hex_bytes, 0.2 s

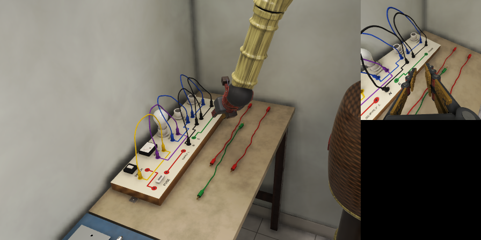R 83 745 1155, -18 69 70, 97 1 24, 25. Base. Camera 878, -5 55 83, 100 9 0

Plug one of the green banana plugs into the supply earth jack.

6B773266E6EA5DD966CF5800800800
